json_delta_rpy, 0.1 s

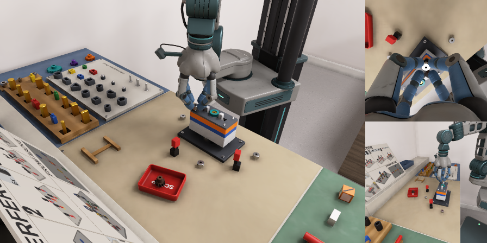R 402 282 123, 0 0 -100, -97 -26 0, 20, tips 0 -19 157, 19 0 157, 0 20 157, -20 0 157. Base. Camera 740 841 537, -38 -71 -60, -89 45 3

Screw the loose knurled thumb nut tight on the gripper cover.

{"arm": {"position": {"x": -0.1, "y": 0.0, "z": 1.6}, "rotation": {"roll": 0.0, "pitch": 0.0, "yaw": 3.5}, "grip": 0.09, "thumb": {"thumb_x": 0.0, "thumb_y": 4.4, "thumb_z": 0.0}, "index": {"index_x": -4.8, "index_y": 0.0, "index_z": 0.0}, "middle": {"middle_x": 0.0, "middle_y": -4.5, "middle_z": 0.0}, "ring": {"ring_x": 4.1, "ring_y": 0.0, "ring_z": 0.0}}}
